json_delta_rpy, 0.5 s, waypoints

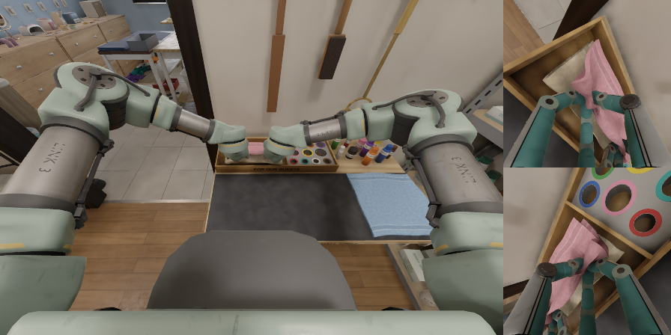R 607 -85 56, 61 0 -79, -79 0 -61, 1, tips 0 -13 146, 6 4 144, -5 5 144. L 609 54 58, 60 0 -80, 80 0 60, 3, tips 0 12 144, 7 -5 142, -6 -5 142. Base. Head 0 49. Camera 105 0 542, 66 0 -75, 0 -100 0

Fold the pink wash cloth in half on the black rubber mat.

{"right": {"position": {"x": 15.8, "y": 0.9, "z": 29.4}, "rotation": {"roll": 0.0, "pitch": 7.8, "yaw": 0.0}, "grip": 0.21, "thumb": {"thumb_x": 0.0, "thumb_y": 27.6, "thumb_z": -18.0}, "index": {"index_x": -29.5, "index_y": -17.7, "index_z": -26.8}, "middle": {"middle_x": 27.5, "middle_y": -17.3, "middle_z": -26.2}}, "left": {"position": {"x": 13.1, "y": 0.7, "z": 29.5}, "rotation": {"roll": 0.1, "pitch": 6.6, "yaw": 0.0}, "grip": 0.12, "thumb": {"thumb_x": 0.0, "thumb_y": -21.1, "thumb_z": -13.0}, "index": {"index_x": -24.9, "index_y": 14.2, "index_z": -20.9}, "middle": {"middle_x": 22.6, "middle_y": 14.1, "middle_z": -19.4}}, "base": {"forward": -0.3, "left": 0.0, "turn_left": 0.0}}
